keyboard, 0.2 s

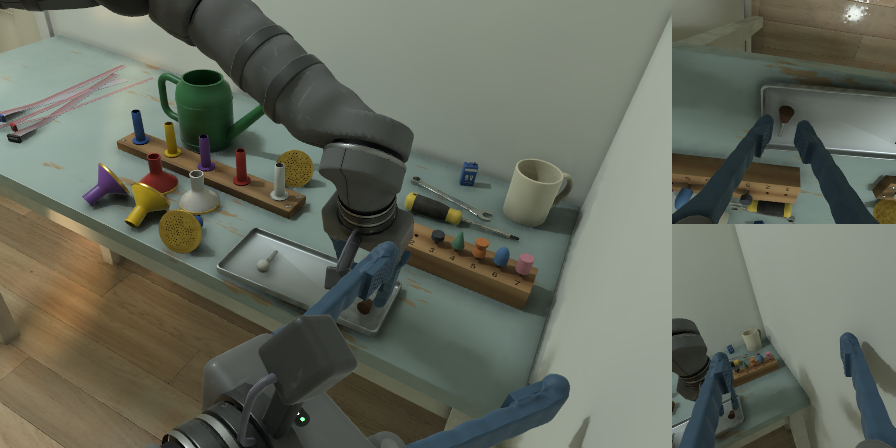R 98 263 226, 75 11 66, 66 4 -75, 124. L 81 508 496, 13 97 22, -86 0 51, 26. Camera 1359, 5 63 78, 100 -7 0

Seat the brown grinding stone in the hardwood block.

L> f13 e1
